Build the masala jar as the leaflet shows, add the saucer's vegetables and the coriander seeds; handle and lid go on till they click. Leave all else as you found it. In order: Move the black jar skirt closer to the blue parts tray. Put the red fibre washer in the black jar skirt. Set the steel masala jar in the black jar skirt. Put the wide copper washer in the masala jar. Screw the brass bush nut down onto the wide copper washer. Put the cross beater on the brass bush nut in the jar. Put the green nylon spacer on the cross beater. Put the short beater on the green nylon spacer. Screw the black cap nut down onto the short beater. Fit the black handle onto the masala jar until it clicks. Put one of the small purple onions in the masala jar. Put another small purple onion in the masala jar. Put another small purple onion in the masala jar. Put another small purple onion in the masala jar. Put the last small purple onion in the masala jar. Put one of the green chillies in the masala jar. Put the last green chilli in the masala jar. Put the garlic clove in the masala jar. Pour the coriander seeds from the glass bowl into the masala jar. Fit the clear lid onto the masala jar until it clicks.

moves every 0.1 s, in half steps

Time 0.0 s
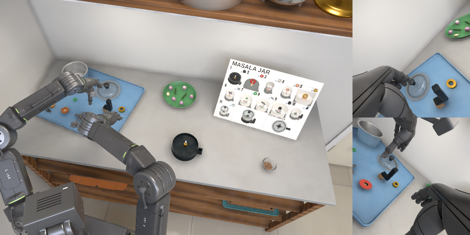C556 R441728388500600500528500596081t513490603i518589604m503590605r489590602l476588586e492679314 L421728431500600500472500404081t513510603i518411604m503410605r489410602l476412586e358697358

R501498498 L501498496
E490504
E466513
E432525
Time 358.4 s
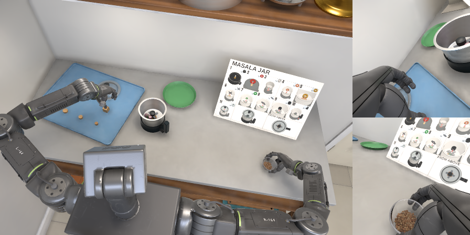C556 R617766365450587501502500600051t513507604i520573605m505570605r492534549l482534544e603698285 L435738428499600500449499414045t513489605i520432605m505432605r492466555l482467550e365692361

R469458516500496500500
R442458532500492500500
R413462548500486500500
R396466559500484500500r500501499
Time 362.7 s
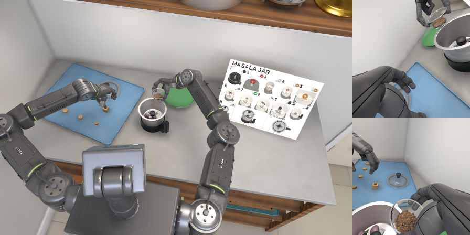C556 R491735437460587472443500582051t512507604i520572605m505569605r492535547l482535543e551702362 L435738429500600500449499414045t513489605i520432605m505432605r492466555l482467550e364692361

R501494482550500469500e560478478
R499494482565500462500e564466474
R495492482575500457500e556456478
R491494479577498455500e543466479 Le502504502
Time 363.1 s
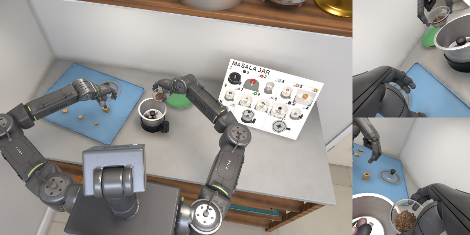C556 R492734436478598502442486580051t512507604i520572605m505569605r492535547l482535543e561697358 L435738428500600500449499414045t513489605i520432605m505432605r492466555l482467550e364692361

R489496477571496459500e531480484
R489496477561496464500
R489498479554498468500
R489498481552498471500
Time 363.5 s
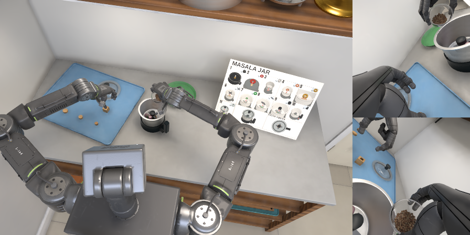C556 R491734435499593536436471572051t512507604i520572605m505569605r492535547l482535543e566695356 L435738428500600499449499414045t513489605i520432605m505432605r492466555l482467550e365693361

R491500483550500471500
R491502483550500471500
R491502481550500471500
R491502481550500471500
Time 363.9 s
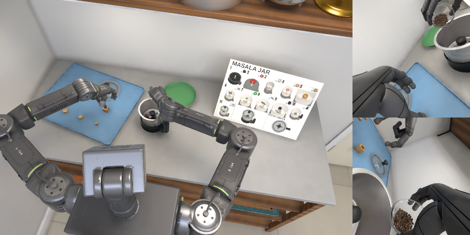C556 R490734433513579560431464563051t512507604i520572605m505569605r492535547l482535543e566701355 L435738428500600500449499414045t513489605i520432605m505432605r492466555l482467550e365693361

R491502479552500471500
R489502479552500469500e486542499
R489502479550500469500e486536499
R489502479550500469500e486534499
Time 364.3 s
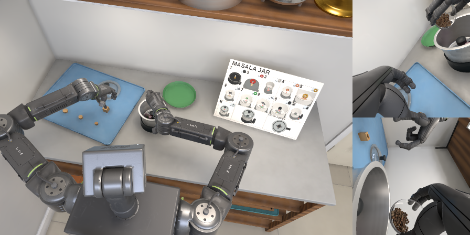C556 R488734431524557579424460552051t512507604i520572605m505569605r492535547l482535543e565708355 L435738428500600500449499414045t513489605i520432605m505432605r492466555l482467550e365693361

R489502479550500471500e486534499
R491502481550500471500
R491504481550500471500
R491506481550500471500
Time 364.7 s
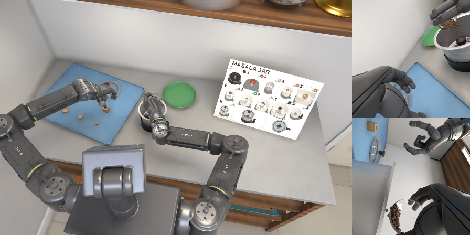C556 R487734429531529591418460541051t512507604i520572605m505569605r492535547l482535543e562713354 L435738428500600500449499414045t513489605i520432605m505432605r492466555l482467550e365693361

R493506484542500475500
R495504486533500480500
hold
hold
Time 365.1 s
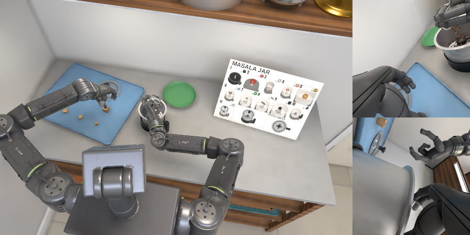C556 R486734427533507594413463533051t512507604i520572605m505569605r492535547l482535543e561717354 L435738428500600500449499414045t513489605i520432605m505432605r492466555l482467550e365693361

R500500498504500498500
hold
hold
hold
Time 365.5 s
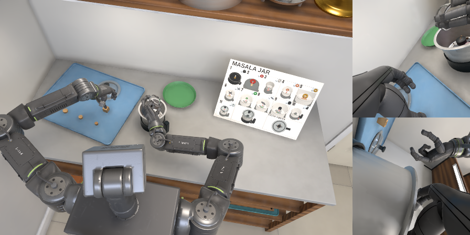C556 R486734427533505594413463532051t512507604i520572605m505569605r492535547l482535543e560718354 L435738428500600500449499414045t513489605i520432605m505432605r492466555l482467550e365693361

R502498496
hold
hold
hold
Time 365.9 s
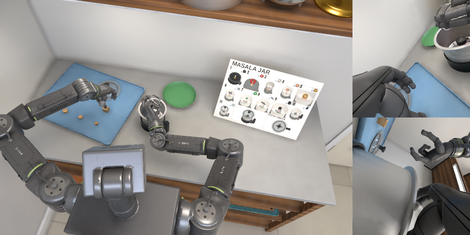C556 R486734427533505594413463532051t512507604i520572605m505569605r492535547l482535543e560718354 L435738428500600500449499414045t513489605i520432605m505432605r492466555l482467550e365693361

hold
R504496502487500507500e502486504 L495490514500496500500t500503500i500497500m500497500e507490509
R508492507473500516500 L490486533500490500500
R511490515454500529500 L477496571500480500500
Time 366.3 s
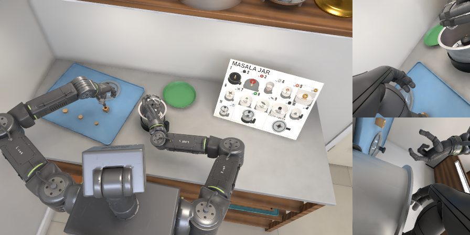C556 R486734427533511594414462534051t512507604i520572605m505569605r492535547l482535543e561716354 L434738430500600499450499413048t513491605i520430605m505430605r492466555l482467550e365692361

R515490519439500538500 L467514602502472500500
R517490523427500543500e522450503 L459528628502466500500
R517490523423500547500e522438505 L455536637502462500500
R517490523421500549500e520432505 L453538641502462500500
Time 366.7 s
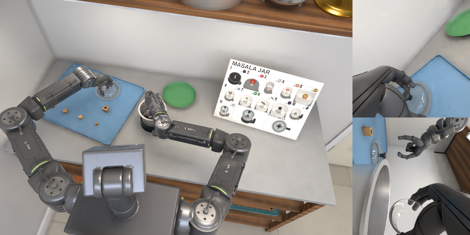C556 R488735431525555580424460551051t512507604i520572605m505569605r492535547l482535543e564710355 L428742451500600498468499405050t513492605i520430605m505429605r492466555l482467550e372693368

R517488523418500551500 L453538639504462500500
R517488521419500549500 L458532623504466502500
R519484515425500547500 L465526602504470502500
R538478497443502540500 L478518567504480502500
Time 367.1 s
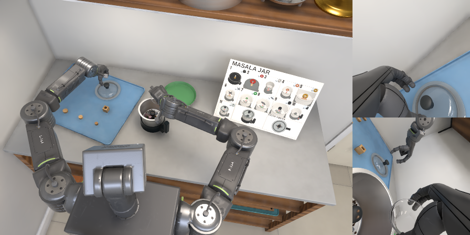C556 R491735434507587549434468567051t512507604i520572605m505569605r492535547l482535543e566699355 L421747471500600499485499401050t513492605i520430605m505429605r492466555l482467550e386696378

R562474474464508532500
R596488450476512524500e578484443
R621508434481516521500e595496420
R637526425481518521500
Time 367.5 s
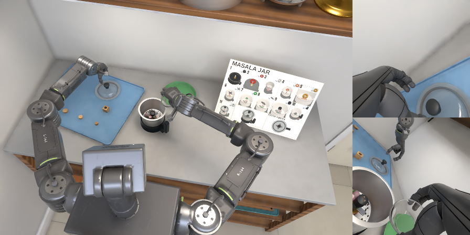C556 R505733427496593536443469576051t512507604i520572605m505569605r492535547l482535543e577695348 L420748474500600500488500401050t513492605i520430605m505429605r492466555l482467550e391697380

R644536421481518521500
R646540419481518521500
R648540418481518521500 L500498498
R648538418479520521500
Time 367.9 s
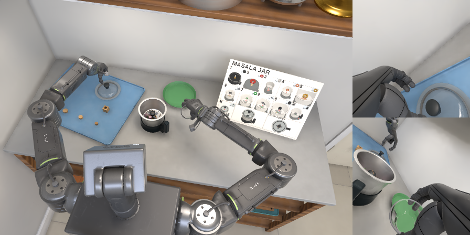C556 R528739414488596527454471584051t512507604i520572605m505569605r492535547l482535543e592697330 L420748474500600500488500401050t513492605i520430605m505429605r492466555l482467550e391697380

R648538418479520521500e558490374
R646540417479520521500
R646540417481520521500
R646540417481520521500
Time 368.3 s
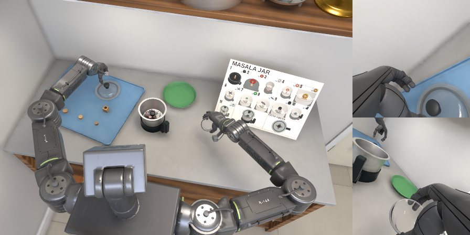C556 R550745402479596518467475591051t512507604i520572605m505569605r492535547l482535543e600696309 L420748474500600500488500401050t513492605i520430605m505429605r492466555l482467550e391697380

R648540418481520521500
R648540418481518521500
R646538419481518521500
R646538419481518521500
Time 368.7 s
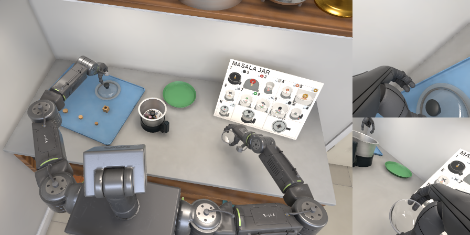C556 R573751389469595511480482596051t512507604i520572605m505569605r492535547l482535543e603696292 L420748474500600500488500401050t513492605i520430605m505429605r492466555l482467550e391697380

R646536419481520521500
R646536419481520521500
R644536419481520521500
R644536419481518521500
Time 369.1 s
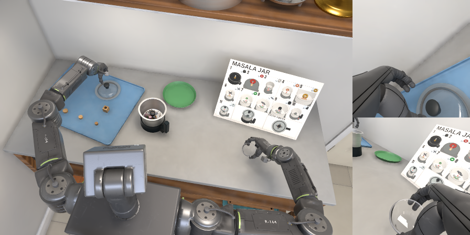C556 R596758376459591505492491599051t512507604i520572605m505569605r492535547l482535543e603695284 L420748474500600500488500401050t513492605i520430605m505429605r492466555l482467550e391697380

R640536421483518521500
R621534432485516517500
R596534446487514513500
R559534464
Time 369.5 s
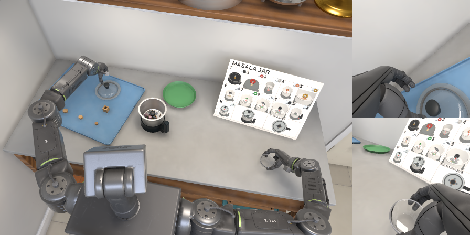C556 R615763366451587502501498600051t512507604i520572605m505569605r492535547l482535543e603696284 L420748474500600500488500401050t513492605i520430605m505429605r492466555l482467550e391697380

R529532480
R509522491
R502512496
hold
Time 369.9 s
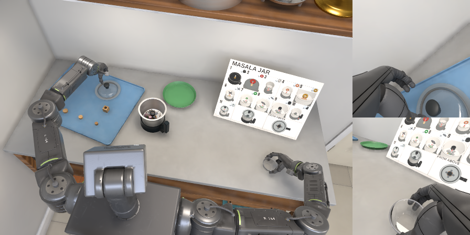C556 R617767364450587501502500600051t513507604i520572605m505569605r492535547l482535543e603697286 L420748474500600500488500401050t513492605i520430605m505429605r492466555l482467550e391697380

hold
hold
hold
L505518492t500498500i500503500m500503500
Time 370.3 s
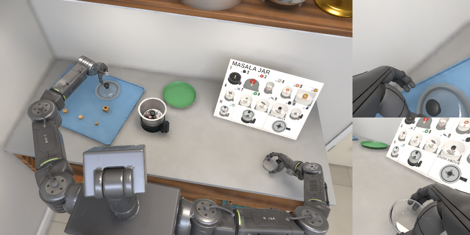C556 R617767364450587501502500600051t513507604i520572605m505569605r492535547l482535543e603698286 L420748474500600500488500401050t513492605i520430605m505429605r492466555l482467550e391697380

L509536487t500496500i500505500m500505500
L509550485
L507552486t500496500i500505500m500505500
L505544490t500496500i500505500m500505500e506514502
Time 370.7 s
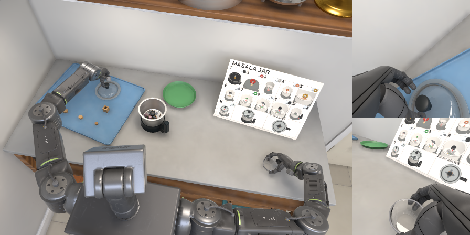C556 R617767365450587501502500600051t513507604i520572605m505569605r492535547l482535543e603698286 L422755472500600500488500401040t513488605i520435605m505435605r492466555l482467550e390700380

L502534494t500496500i500505500m500505500
L500520496t500496500i500505500m500505500
Lt500495500i500505500m500505500
Lt500495500i500505500m500505500
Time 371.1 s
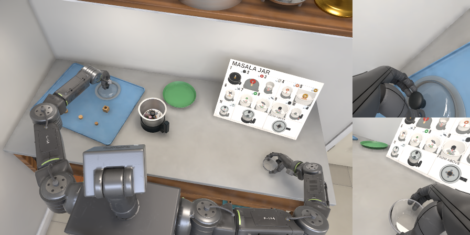C556 R617767365450587501502500600051t513507604i520572605m505569605r492535547l482535543e603697286 L422759472500600500488500401029t513483605i520441605m505441605r492466555l482467550e391701380

Lt500495500i500505500m500505500
Lt500494500i499500500m500505500
Lt500497499i499502500m500501500
Lt500492498i499504499m500502499r500500499l500500499
Lt501487497i499508498m500505498r500500497l500500498
Lt501489497i499506498m500504498l501500498
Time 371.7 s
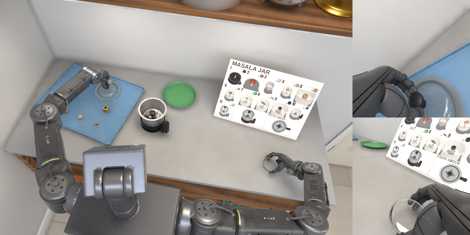C556 R617767365450587501502500600051t513507604i520572605m505569605r492535547l482535543e603697286 L422759472500600500488500401025t513480605i520443606m505443605r492466554l482467549e391701380

Li499507498m500505498l501500498
Lt501489497r500500498l501500498
Rm500494499r500501500 Lr500500498
Rt500511499i499494500m500495499 L500496498t501488498r500500498l500500498
Rt500504500i500498500m500498500r499500500 L500480498r500500498l500500498
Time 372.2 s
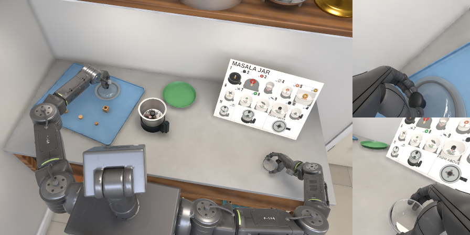C556 R617767365450587501502500600051t513507604i520572605m505569605r492536547l482535543e603697286 L422759472500600500488500401024t513480604i520443605m505444605r492466551l483467546e391701380

Rt500499500i500501500m500501500r500499500 L506462494r499500498
Rt500499500 L526446478500508500500t501487497m499505498r499500498l500500498
Rt500498500i500502500m500502500 L549436459500516500500r500499498l500499498
Rt500498500i500503500m500503500 L570432443500524500500
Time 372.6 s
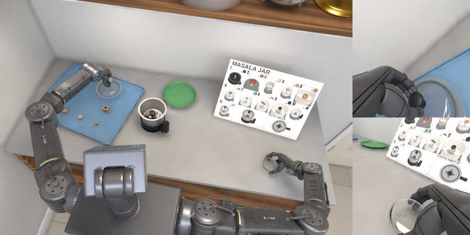C556 R617767365450587501502500600055t513505604i520574605m505571605r492535547l482535543e603697286 L426751468500600500483500401024t513480605i520443605m505444605r492466548l482467544e388698379

Rt500494500i500506500m500507500r500500501l500500501 L581430433500526500500t501486496i499508498m500506498r500499499
Rt500490500i500510500m500512500r500498502 L589428428500530500500r500499499l500499499e482466493
R500496500t500487499i499509500m500515500r500499505l500499503 L591426426498530498500e488466495
R510484499r500499504l501497504 L593428424498530498500e498468500
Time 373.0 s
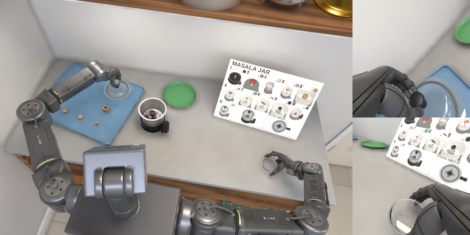C556 R618767365450587501502500600078t513494604i520585605m505584606r492534550l482534545e603698286 L440740458500600501468501405023t512479604i520443605m505445605r492464547l482465543e384693377

R522468495i500504500l501498505e500500504 L593428424498530500500e504468502
R531446484r500501503e501490492 L593428424498532500500e512468503
R536430468r500501503 L593428424498532500500
R538410446l500500501 L593426424498532500500
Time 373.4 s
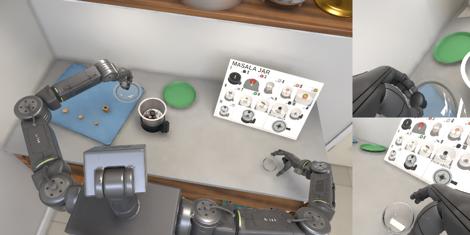C556 R622760363450587501502500600081t513491603i520588605m505588605r492534553l482533549e603696285 L453730448499600501455500411023t512479604i520443605m505445604r492464547l482465543e385688377

R535400432l500500501 L593426424500530500500
R529402430r500499501l500500501 L593426424500532500500
R524416437e493486453 L593426426500532498500e525482512
R515444457 L593430426498532498500e543464515
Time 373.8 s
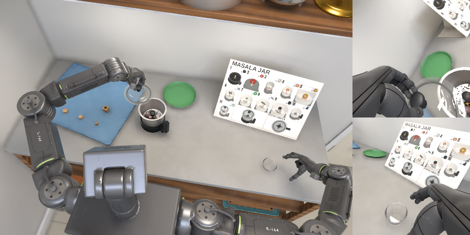C556 R627746353451587501502500600081t513491603i520588605m505588605r492534555l482533550e602692276 L468718436499600501441501420023t512479604i520443605m505445604r492464547l482465543e389684379

L591442428498530500500
R501488490 L576488439498526500500
L557540452500520500500
L532580470
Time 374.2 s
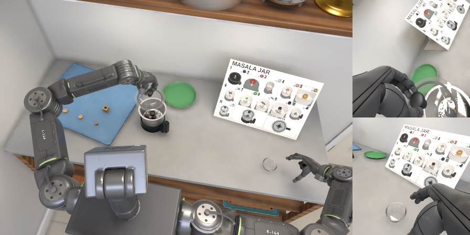C556 R629742350450587501502500600081t513491603i520588605m505588605r492534555l482533550e601692274 L483716425499600501429500430023t512479604i520443605m505445604r492464547l482465543e395681381

L513592485
L503570492
hold
hold
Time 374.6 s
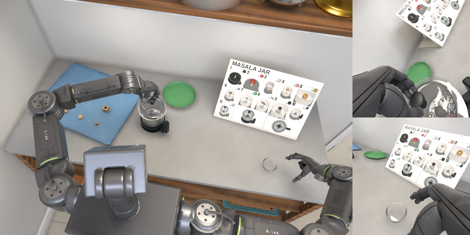C556 R628742350450587501502500600081t513491603i520588605m505588605r492534555l482533550e601692274 L484727424500600501428500431023t512479604i520443605m505445604r492464547l482465543e395687382

hold
hold
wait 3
R494498500 L496498500
Lt502486497i499510498
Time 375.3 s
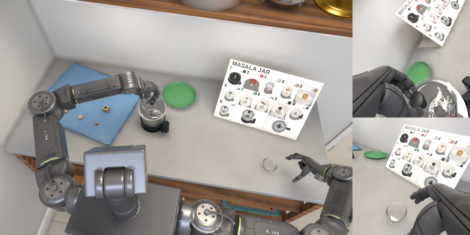C556 R628742350450587501502500600081t513491603i520588605m505588605r492534555l482533550e601692274 L484727424500600501428500431023t512479604i520443605m505445604r492464547l482465543e395687382

hold
hold
hold
L498508500496500496500
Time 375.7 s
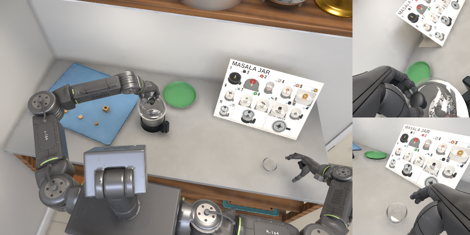C556 R628742350450587501502500600081t513491603i520588605m505588605r492534555l482533550e601692274 L484727424500600501428500431023t512480605i521443606m505445604r492464547l482465543e395687382

L498518502494500494500
L498524502494500494500
L498524500
L498518498
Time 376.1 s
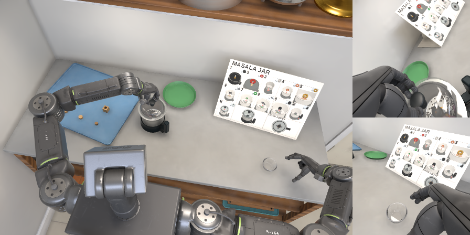C556 R628742350450587501502500600081t513491603i520588605m505588605r492534555l482533550e601692274 L484731425503600498428501431023t512480605i521443606m505445604r492464547l482465543e395689382

L498510498500500498500
hold
hold
hold
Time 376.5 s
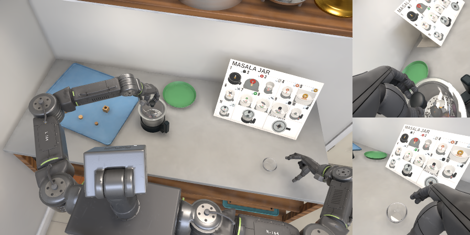C556 R628742350450587501502500600081t513491603i520588605m505588605r492534555l482533550e601692274 L484732425503600498428501431023t512480605i521443606m505445604r492464547l482465543e395690382

hold
L498502498t504477492i497514495m500508497l500500501
L498508498t505468487i497518493m500512495
L498512498i497519493m500513495
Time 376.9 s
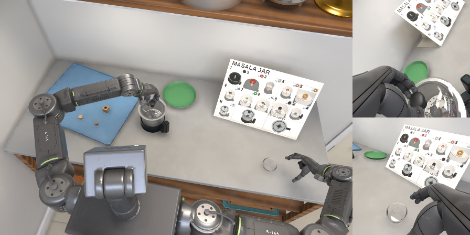C556 R628742350450587501502500600081t513491603i520588605m505588605r492534555l482533550e601692274 L484732425503600498428501431022t512479604i521444605m505445604r492464547l482465543e395690382

L498514498t505467487i497519493
R496498500 L498516498l500500499
L498516498i496519493
hold
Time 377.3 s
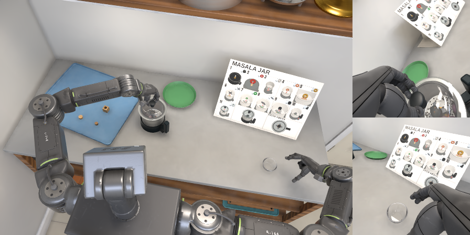C556 R628742350450587501502500600081t513491603i520588605m505588605r492534555l482533550e601692274 L484732425504600499428502431022t513479604i521444605m505445604r492464547l481465543e395691382

L498518498
hold
hold
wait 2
L498518498
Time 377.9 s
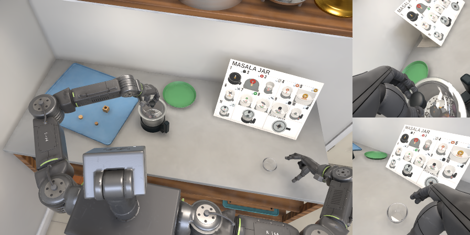C556 R628742350450587501502500600081t513491603i520588605m505588605r492534555l482533550e601692274 L484732425504600499428502431022t512479605i521444605m505446604r492464547l481465542e395691382

hold
Lt504467486i497517494m500514494r499499500
hold
hold
